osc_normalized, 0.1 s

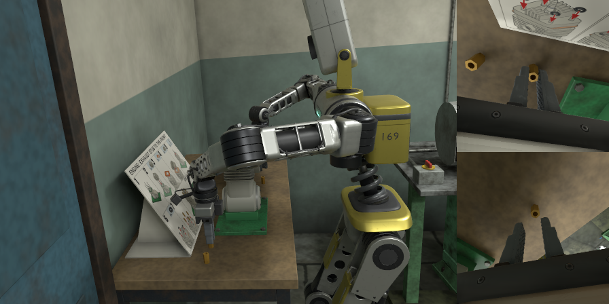R 297 -325 73, 0 1 -100, -56 -83 0, 24. L 439 148 31, -1 0 -100, -2 -100 0, 13. Base. Camera 234 1195 616, 12 -95 -30, -99 -10 -8

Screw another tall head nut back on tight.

[-0.003, -0.004, -0.006, -0.006, -0.001, 0.009, 0.55, 0.000, 0.000, 0.000, 0.000, 0.000, 0.000, 0.88, 0.000, 0.000, 0.000]
